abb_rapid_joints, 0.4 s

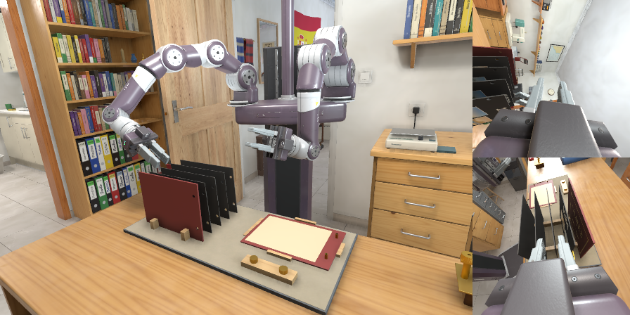R joints 49 55 28 55 -131 -80 41, 457 -392 180, 32 75 -57, 91 -42 -3, 28. L joints -26 51 49 79 -23 -108 87, 473 -106 248, 61 -72 33, -25 22 94, 30. Torso joints 779. Base. Camera 1210 -30 415, -94 -16 -29, -15 99 -6
T_ROB_R: MoveAbsJ [48.8,55.1,27.6,54.8,-131.3,-79.5,40.9], vmax, fine, tool0;
T_ROB_R: g_MoveTo 28.3;
T_ROB_L: MoveAbsJ [-26.3,50.7,49.0,79.0,-23.3,-107.8,87.5], vmax, fine, tool0;
T_ROB_L: g_MoveTo 30.3;
Set_torso [779.3];
Set_base [0.0,0.0,0.0];

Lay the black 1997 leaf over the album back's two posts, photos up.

T_ROB_R: MoveAbsJ [47.4,57.8,28.9,54.2,-128.9,-76.7,38.6], vmax, fine, tool0;
T_ROB_L: MoveAbsJ [-26.3,50.8,49.0,79.0,-23.3,-107.8,87.5], vmax, fine, tool0;
Set_base [-0.1,0.0,0.0];
